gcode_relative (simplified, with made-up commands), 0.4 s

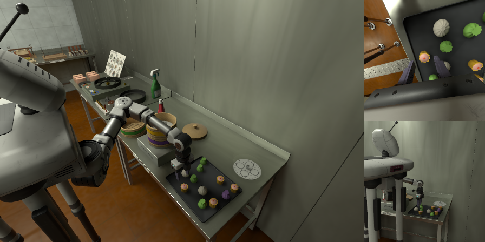R 625 -75 108, 0 0 -100, 100 7 0, 49. Base. Camera 267 -607 872, 46 69 -56, 83 -56 -1

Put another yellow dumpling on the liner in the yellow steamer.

G91 G1 X-3.1 Y-15.3 Z-34.5
